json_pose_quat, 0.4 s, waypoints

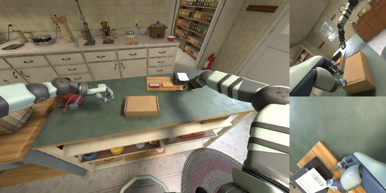R 691 -370 98, 97 -13 -20, -20 3 -98, 18, tips 12 18 104, 13 60 105, 5 37 62, -8 34 56. L 500 145 178, 8 -38 -92, -39 84 -38, 2, tips 11 -27 105, 18 -50 105, 4 -32 89, -9 -34 91. Base. Camera 136 -7 545, 70 -6 -71, -8 -100 0
{"right": {"position": [0.691, -0.370, 0.098], "rotation": [0.416, -0.509, 0.585, -0.474], "gripper": 0.018, "thumb": [0.012, 0.018, 0.104], "index": [0.013, 0.060, 0.105], "middle": [0.005, 0.037, 0.062], "ring": [-0.008, 0.034, 0.056]}, "left": {"position": [0.500, 0.145, 0.178], "rotation": [0.000, 0.206, -0.959, 0.196], "gripper": 0.002, "thumb": [0.011, -0.027, 0.105], "index": [0.018, -0.050, 0.105], "middle": [0.004, -0.032, 0.089], "ring": [-0.009, -0.034, 0.091]}, "base": [0.000, 0.000, 0.000]}

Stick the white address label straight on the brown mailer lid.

{"right": {"position": [0.712, -0.374, 0.095], "rotation": [0.416, -0.511, 0.583, -0.475], "gripper": 0.011, "thumb": [0.012, 0.023, 0.104], "index": [0.012, 0.056, 0.105], "ring": [-0.008, 0.034, 0.055]}, "left": {"position": [0.500, 0.146, 0.177], "rotation": [-0.002, 0.202, -0.960, 0.193], "gripper": 0.000, "thumb": [0.011, -0.028, 0.104], "middle": [0.005, -0.032, 0.088]}}
